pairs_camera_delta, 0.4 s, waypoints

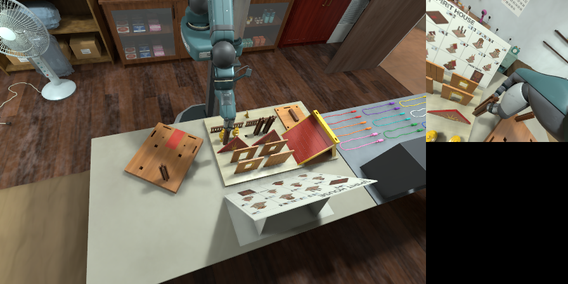R 56 -60 701, 4 54 84, 2 84 -54, 7, tips 15 30 124, 16 59 125, 7 45 64. Base. Camera 1588, 8 -54 -84

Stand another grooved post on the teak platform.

position x=-1 y=+0 z=+0 rotation rx=+0.0 ry=+0.0 rz=-0.1 grip=-7 thumb thumb_x=+1 thumb_y=+7 thumb_z=-2 index index_x=+1 index_y=-7 index_z=-2 middle middle_x=+0 middle_y=+0 middle_z=+0 | base forward=+10 left=+0 turn_left=-4.7
